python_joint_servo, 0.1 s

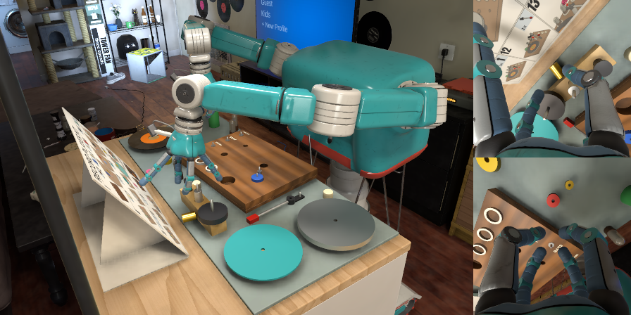R joints 106 66 -73 111 -69 94 72, 426 -202 133, 1 0 -100, -100 5 -1, 28, tips 0 -21 123, 20 0 123, 0 21 123, -21 0 123. L joints 108 30 -78 57 -89 86 -46, 634 86 108, 26 2 -97, -10 -99 -5, 39, tips 0 27 127, 90 0 114, 0 -25 127, -92 0 112. Torso joints 273. Base. Camera 883 797 584, -42 -76 -49, -86 52 -6
right.servo_j([1.858, 1.152, -1.281, 1.938, -1.198, 1.635, 1.262])
right.gripper.move(0.028)
right.move_thumb(0.000, -0.021, 0.123)
right.move_index(0.020, 0.000, 0.123)
right.move_middle(0.000, 0.021, 0.123)
right.move_ring(-0.021, 0.000, 0.123)
left.servo_j([1.884, 0.519, -1.367, 0.995, -1.556, 1.504, -0.798])
left.gripper.move(0.039)
left.move_thumb(0.000, 0.027, 0.127)
left.move_index(0.090, 0.000, 0.114)
left.move_middle(0.000, -0.025, 0.127)
left.move_ring(-0.092, 0.000, 0.112)
torso.move(0.273)
base.move(0.000, 0.000, 0.000)

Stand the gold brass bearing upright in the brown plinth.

right.move_thumb(0.000, -0.020, 0.123)
left.gripper.move(0.118)
left.move_thumb(0.000, 0.067, 0.125)
left.move_index(0.075, 0.000, 0.122)
left.move_middle(0.000, -0.066, 0.125)
left.move_ring(-0.074, 0.000, 0.122)
